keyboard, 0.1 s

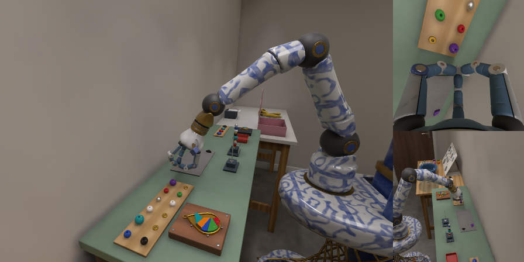R -65 332 585, -48 88 -1, -79 -43 43, 11, tips 0 -13 132, 12 6 133, -12 6 133. Base. Camera 405, 0 32 95, 100 -1 0

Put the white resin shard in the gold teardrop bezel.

> d2 s15 i4 q9 x11
